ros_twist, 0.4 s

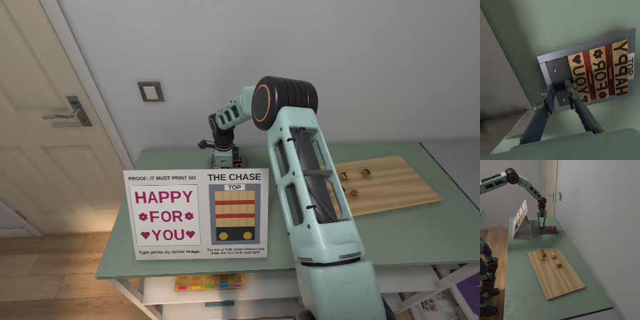R 611 167 848, 0 -1 -100, 100 -6 0, 26. Base. Camera 1 133 1567, 71 -2 -71, -3 -100 0

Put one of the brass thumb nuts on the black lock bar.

twist: {linear: {x: -0.009, y: -0.071, z: 0.083}, angular: {x: 0.00, y: 0.00, z: 0.00}}
gripper: {position: 0.029}
cmd_vel: {linear: {x: 0.000, y: 0.000}, angular: {z: 0.000}}
